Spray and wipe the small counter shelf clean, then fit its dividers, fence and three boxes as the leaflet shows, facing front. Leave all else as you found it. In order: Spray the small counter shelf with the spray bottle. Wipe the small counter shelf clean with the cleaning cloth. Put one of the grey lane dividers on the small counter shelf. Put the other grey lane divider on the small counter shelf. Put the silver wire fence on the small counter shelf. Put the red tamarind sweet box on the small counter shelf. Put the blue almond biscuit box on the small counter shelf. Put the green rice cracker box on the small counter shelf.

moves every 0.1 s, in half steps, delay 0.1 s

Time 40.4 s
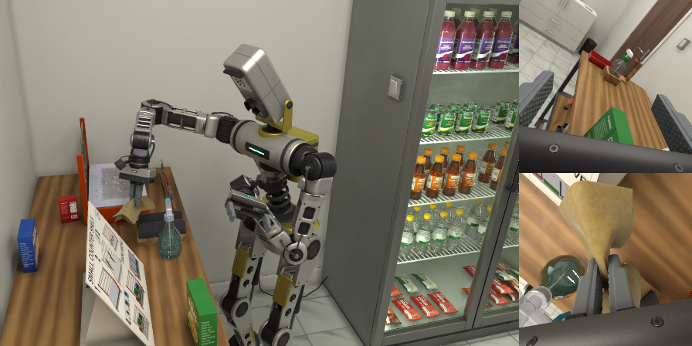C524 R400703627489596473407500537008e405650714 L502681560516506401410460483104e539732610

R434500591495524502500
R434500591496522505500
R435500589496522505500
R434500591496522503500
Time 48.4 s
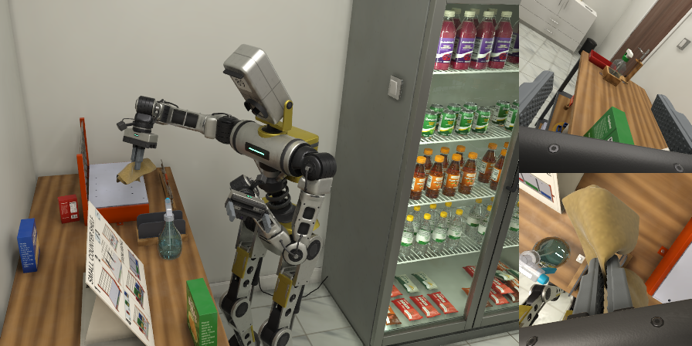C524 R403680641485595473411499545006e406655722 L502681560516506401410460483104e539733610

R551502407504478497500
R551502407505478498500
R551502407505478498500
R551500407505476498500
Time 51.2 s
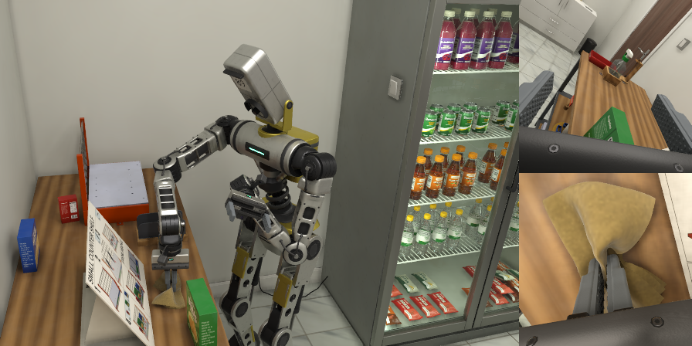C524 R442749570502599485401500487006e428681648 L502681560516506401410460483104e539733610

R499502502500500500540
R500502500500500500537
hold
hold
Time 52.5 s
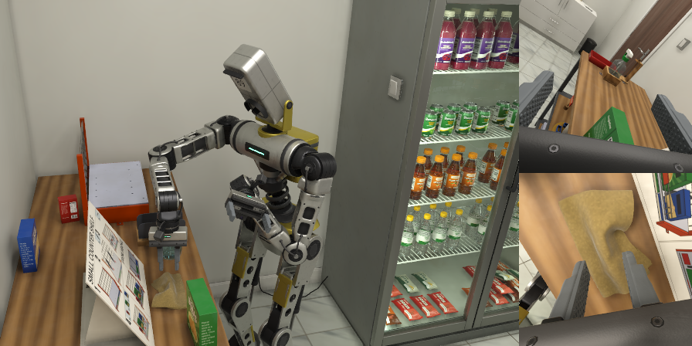C524 R439723571501599485400500495035e422667650 L502681560516506401410460483104e539733610

R465414527500530500500
R462436542500534500500
R462462555501536498500
R464484565501536498500
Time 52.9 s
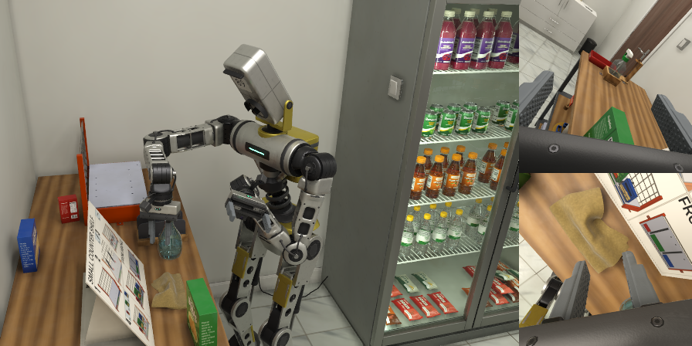C524 R432708577498599485401500515035e417661655 L502681560516506401410460483104e539733610

R464494569500536500500
R466500575502536501500
R469500578502536501500
R469500583501536498500
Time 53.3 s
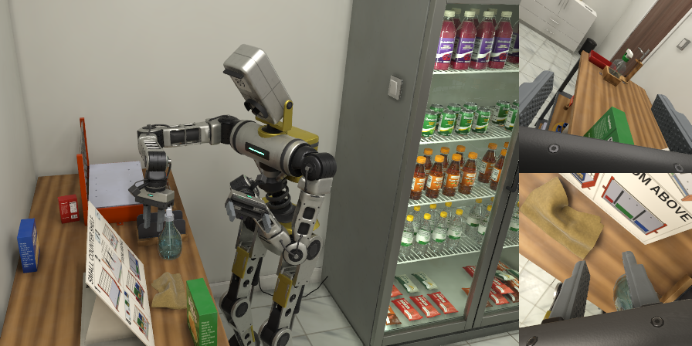C524 R424706594493599486410500544035e408660673 L502681560516506401410460483104e539733610

R470500585501536498500
R472502591502536501500
R475502594502536501500
R479504599501536498500
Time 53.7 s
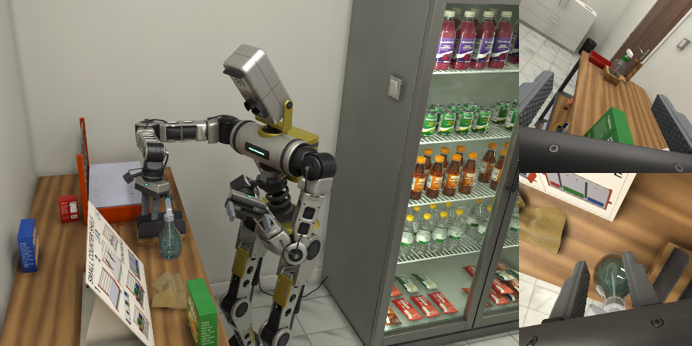C524 R418706611490599488424500565035e404661686 L502681560516506401410460483104e539733610

R483508600501536498500
R487518600503534499500
R490528599502532501500
R498540597500530500500
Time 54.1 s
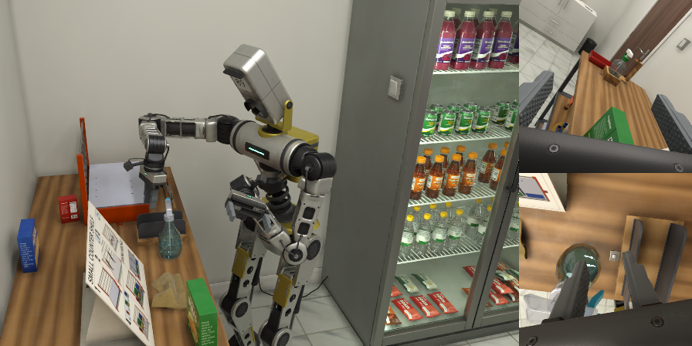C524 R414708636487599492446500584035e404663712 L502681560516506401410460483104e539733610

R505550591501528498500
R511556583503526499500
R514558573502522501500
R513548557500516500500
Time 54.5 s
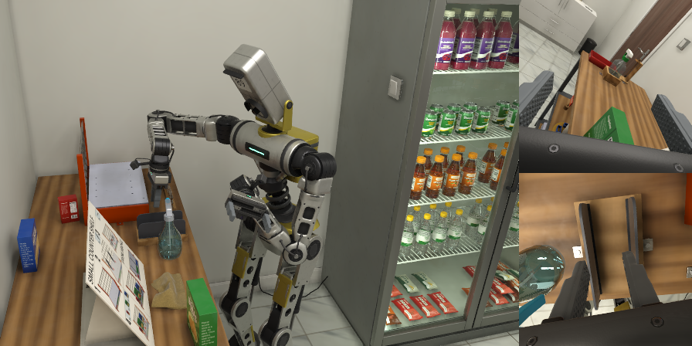C524 R415718653486599495463500593035e408665726 L502681560516506401410460483104e539733610

R510532540500510500500
R504516520
hold
R500502500501500498500
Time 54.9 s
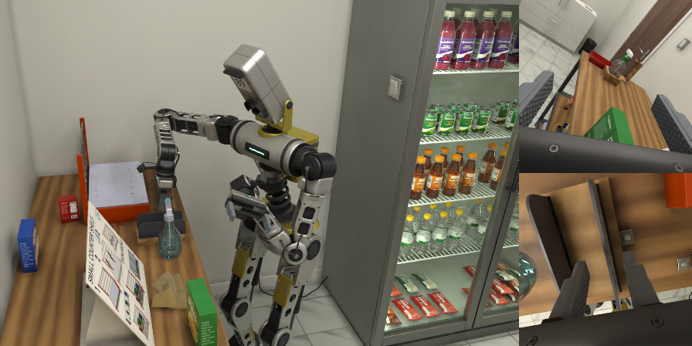C524 R417726662485599495471500596035e412666735 L502681560516506401410460483104e539733610

R500500500
hold
R498502499
R496522498
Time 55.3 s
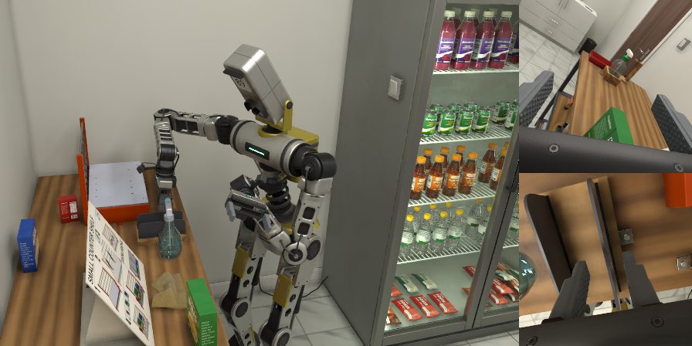C524 R417726662486599496471500596035e412666735 L502681560516506401410460483104e539733610

R496544498
R495556497e496508494
R494556499
R494550499
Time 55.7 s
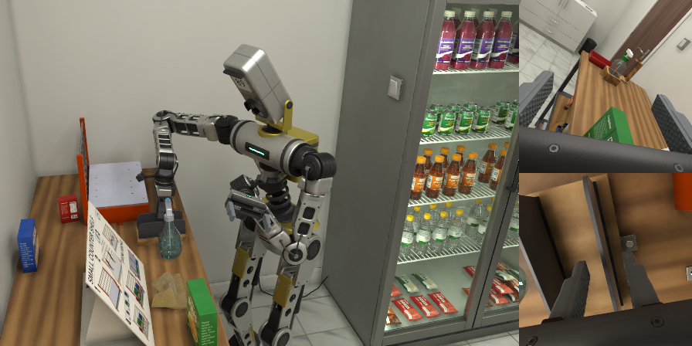C524 R416735662486599496471500596035e411667734 L502681560516506401410460483104e539733610

R496542498
R498524499
hold
R500500500
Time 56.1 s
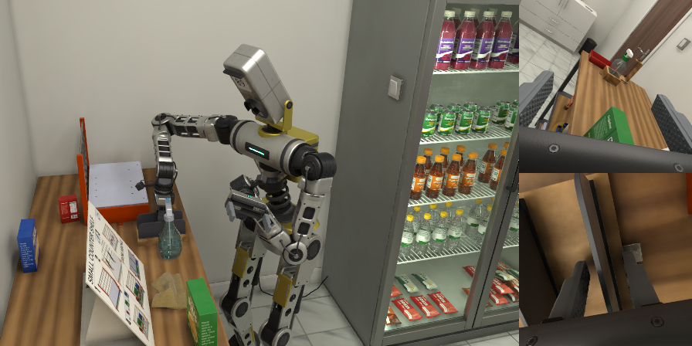C524 R415743662486599496471500596035e411670733 L501681560516506401410460483104e539733610

R500500500500500500464
hold
hold
hold
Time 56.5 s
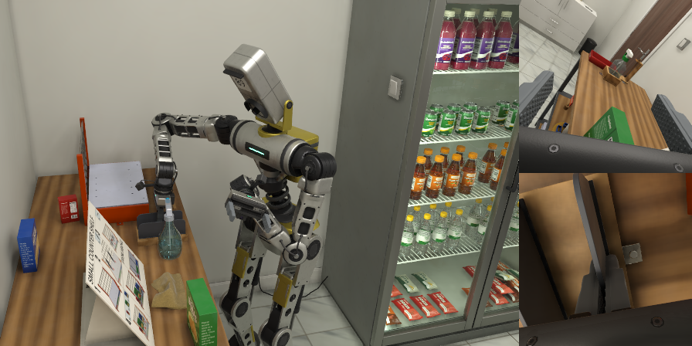C524 R415743662486599496471500596003e411670733 L502681560516506401410460483104e539733610

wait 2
R500480500
R500460500
R497442501
R494432508
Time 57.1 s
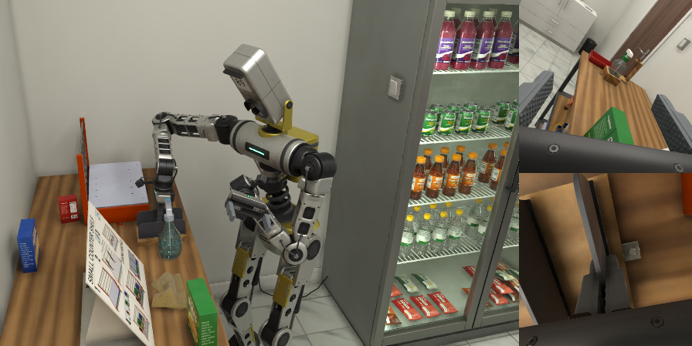C524 R415738662486599496471500596003e411669733 L502681560516506401410460483104e539733610

R475428530
R457434553
R444446571
R436462578
